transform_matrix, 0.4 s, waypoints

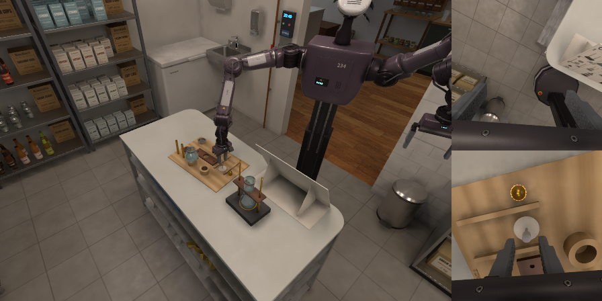R 430 -438 79, 0 0 -100, 92 -38 0, 32. L 482 393 535, 0 0 -100, 0 -100 0, 110. Base. Camera 1386 108 1087, -67 -37 -65, -48 88 0
right matrix: 0.381 0.925 0.004 0.430 0.925 -0.381 0.002 -0.438 0.003 0.003 -1.000 0.079; gripper: 0.032
left matrix: 1.000 0.000 -0.002 0.482 0.000 -1.000 0.000 0.393 -0.002 0.000 -1.000 0.535; gripper: 0.110
base: 0.000 0.000 0.000

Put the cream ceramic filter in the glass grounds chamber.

right matrix: 0.372 0.928 0.003 0.430 0.928 -0.372 0.002 -0.438 0.003 0.002 -1.000 0.054
left matrix: 1.000 0.000 -0.002 0.482 0.000 -1.000 -0.001 0.393 -0.002 0.001 -1.000 0.535
